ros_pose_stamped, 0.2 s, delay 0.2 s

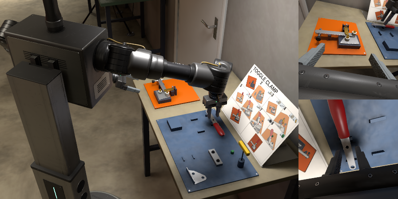R 455 -548 917, 0 -1 -100, -63 77 -1, 34. L 489 -107 965, 42 -81 -41, -89 -46 0, 110. Camera -900 -823 2086, 71 33 -62, 41 -91 -2
right_pose: {position: {x: 0.4548, y: -0.5485, z: 0.9166}, orientation: {x: -0.337, y: 0.942, z: -0.003, w: 0.001}}
right_gripper: {position: 0.0343}
left_pose: {position: {x: 0.4887, y: -0.1073, z: 0.9649}, orientation: {x: 0.718, y: -0.434, z: 0.465, w: 0.283}}
left_gripper: {position: 0.1100}

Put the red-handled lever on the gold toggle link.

right_pose: {position: {x: 0.4568, y: -0.5500, z: 0.8871}, orientation: {x: -0.337, y: 0.941, z: -0.003, w: 0.001}}
left_pose: {position: {x: 0.4887, y: -0.1074, z: 0.9650}, orientation: {x: 0.718, y: -0.434, z: 0.465, w: 0.283}}
